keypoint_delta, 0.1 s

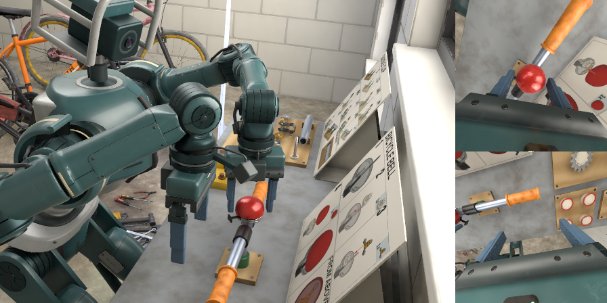R -28 472 687, 0 100 0, -23 0 -97, 110. L 79 542 895, 1 100 -1, 100 -1 10, 66. Base. Camera 656, 3 43 90, 100 -6 0

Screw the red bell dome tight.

R500500500 L500500499489499544510499459 B500500500
